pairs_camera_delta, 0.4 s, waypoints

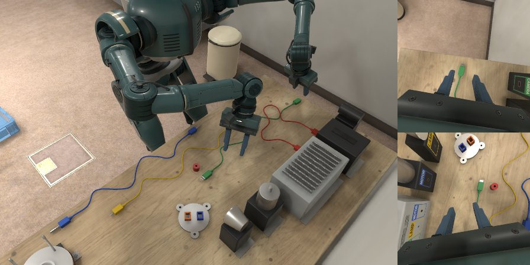R 109 51 979, -14 87 46, -93 -28 24, 42. L 387 -166 1206, 28 44 86, 63 59 -51, 42. Base. Camera 1653, 2 -66 -75

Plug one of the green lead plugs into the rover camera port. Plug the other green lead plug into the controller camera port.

R: position x=-68 y=+31 z=+4 rotation rx=+0.3 ry=+15.4 rz=+18.2 | L: position x=-8 y=+3 z=+4 rotation rx=+0.4 ry=-3.6 rz=-4.4 | base forward=+0 left=+0 turn_left=+0.0
